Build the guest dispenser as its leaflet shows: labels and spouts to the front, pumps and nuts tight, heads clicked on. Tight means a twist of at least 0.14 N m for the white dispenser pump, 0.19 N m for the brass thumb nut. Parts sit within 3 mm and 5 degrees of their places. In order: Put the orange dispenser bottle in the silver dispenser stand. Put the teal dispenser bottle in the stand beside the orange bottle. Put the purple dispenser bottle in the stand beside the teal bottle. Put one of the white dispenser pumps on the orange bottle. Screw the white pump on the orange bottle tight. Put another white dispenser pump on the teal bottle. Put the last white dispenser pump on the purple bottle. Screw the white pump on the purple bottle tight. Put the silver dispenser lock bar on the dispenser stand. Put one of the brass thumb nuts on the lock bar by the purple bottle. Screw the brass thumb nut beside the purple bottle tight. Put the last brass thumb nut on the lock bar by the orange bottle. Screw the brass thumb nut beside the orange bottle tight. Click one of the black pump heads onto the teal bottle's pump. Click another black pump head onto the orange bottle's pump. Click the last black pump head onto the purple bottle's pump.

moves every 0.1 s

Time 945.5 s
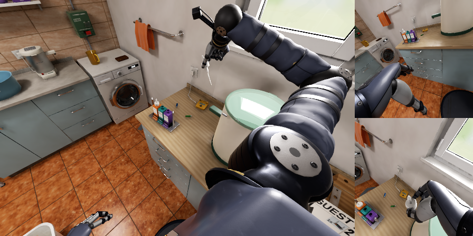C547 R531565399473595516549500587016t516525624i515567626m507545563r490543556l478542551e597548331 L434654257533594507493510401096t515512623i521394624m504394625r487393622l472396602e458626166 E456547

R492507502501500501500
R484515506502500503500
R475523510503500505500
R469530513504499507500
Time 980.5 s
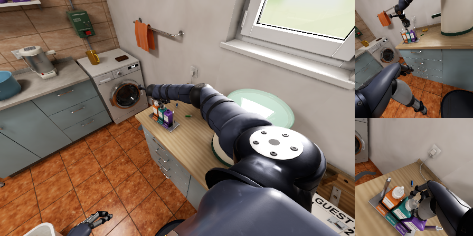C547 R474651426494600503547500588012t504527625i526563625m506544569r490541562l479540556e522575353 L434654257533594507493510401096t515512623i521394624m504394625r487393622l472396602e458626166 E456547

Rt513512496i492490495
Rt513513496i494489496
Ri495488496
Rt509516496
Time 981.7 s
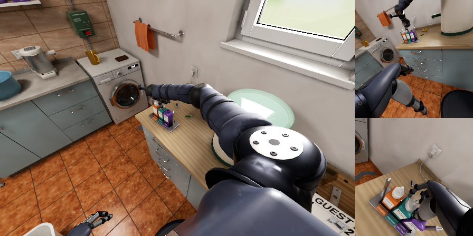C547 R474651426494600503547500588013t496526624i533564625m506544569r490541562l479540556e522575353 L434654257533594507493510401096t515512623i521394624m504394625r487393622l472396602e458626166 E456547

Rt504512500i497489498
Rt511514499i493486497
Rt512509500i493490497
Rt512508500
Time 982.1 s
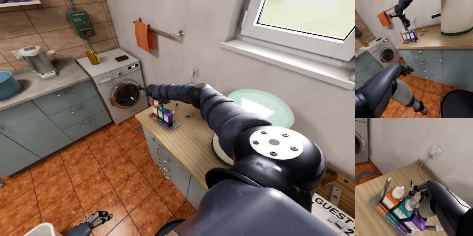C547 R474651426494600503547500588006t500531624i530560625m506544569r490541562l479540556e522575353 L434654257533594507493510401096t515512623i521394624m504394625r487393622l472396602e458626166 E456547

Rt512507499i493491496
Rt513509498i493491496
Rt513510497i492490496
Rt513511497i492490496
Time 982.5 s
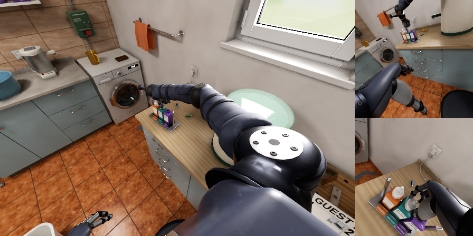C547 R474651426494600503547500588013t505526625i525563625m506544569r490541562l479540556e522575353 L434654257533594507493510401096t515512623i521394624m504394625r487393622l472396602e458626166 E456547

Rt513512497i493489496
Rt512514496i494489496
Rt511515496i496488496
Rt504501499i496502500
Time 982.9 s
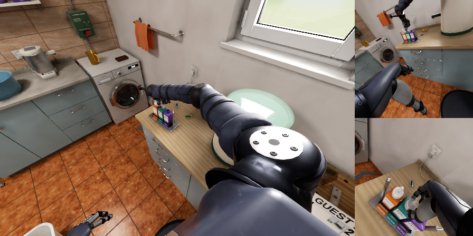C547 R474651426494600503547500588017t515523625i516566625m506544569r490541562l479540556e522575353 L434654257533594507493510401096t515512623i521394624m504394625r487393622l472396602e458626166 E456547

Rt501498499i498504500
Rt500496499i499505500
Rt497497500i502503500
R500500500t491500500i509501500
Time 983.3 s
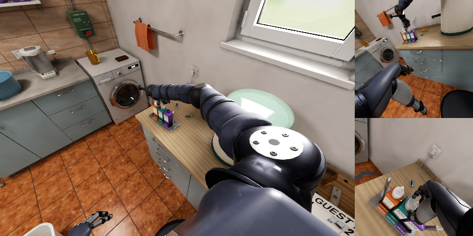C547 R474651426494600503547500588022t514520624i516570625m506544569r490541562l479540556e522575353 L434654257533594507493510401096t515512623i521394624m504394625r487393622l472396602e458626166 E456547

Rt485505500i515496500
Rt484508500i516492500
Rt490509500i509491500
Rt500511500i500490499
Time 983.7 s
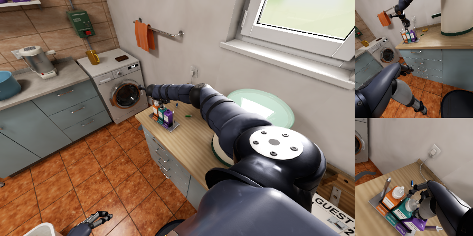C547 R474652426494600503547500588010t496528624i534562625m506544569r490541562l479540556e522575353 L434654257533594507493510401096t515512623i521394624m504394625r487393622l472396602e458626166 E456547

Rt508513499i493487497
Rt511513499i492487496
Rt512508500i493490497
Rt512507499i493491496
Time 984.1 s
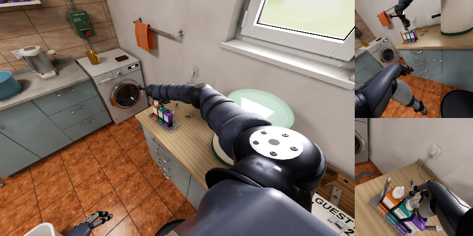C547 R474651426494600503547500588006t500531624i530560625m506544569r490541562l479540556e522575353 L434654257533594507493510401096t515512623i521394624m504394625r487393622l472396602e458626166 E456547

Rt513507499i493491496
Rt513509498i492491496
Rt513510497i492490495
Rt513511496i492490495
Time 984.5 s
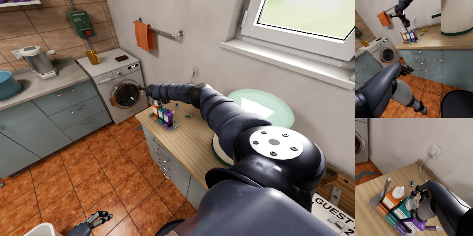C547 R474652426494600503547500588013t508526625i524565625m506544569r490541562l479540556e522575353 L434654257533594507493510401096t515512623i521394624m504394625r487393622l472396602e458626166 E456547

Rt511513496i493488495
Rt510514496i495487496
hold
Rt500498500i497501500
